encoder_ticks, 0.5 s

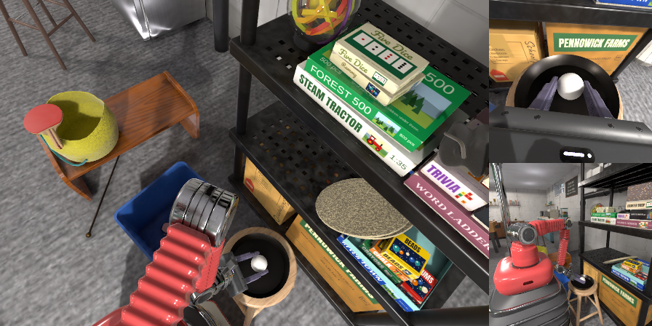R joints -29 81 118 -144 70 15, 498 98 487, 79 -18 -59, -23 -97 -1, 59. Camera 289 22 1567, 34 35 -87, 78 -62 6
1714,2974,3396,405,2840,2213,59

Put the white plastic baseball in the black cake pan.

1713,2975,3394,405,2839,2213,80
